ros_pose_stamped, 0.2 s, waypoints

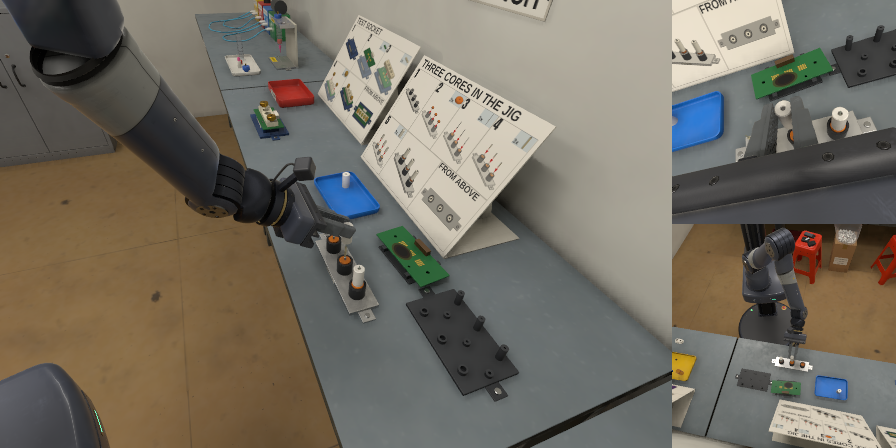R 577 171 119, 82 -22 -53, -26 -97 0, 17. Base. Camera 288 -196 516, 46 62 -64, 82 -57 3
pose: {position: {x: 0.5771, y: 0.1709, z: 0.1193}, orientation: {x: 0.869, y: -0.113, z: 0.478, w: 0.063}}
gripper: {position: 0.0172}
base: {forward: 0.0000, left: 0.0000, turn_left: 0.000}

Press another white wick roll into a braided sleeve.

pose: {position: {x: 0.5779, y: 0.1707, z: 0.1044}, orientation: {x: 0.869, y: -0.113, z: 0.479, w: 0.063}}
gripper: {position: 0.0114}
base: {forward: 0.0001, left: 0.0004, turn_left: 0.001}
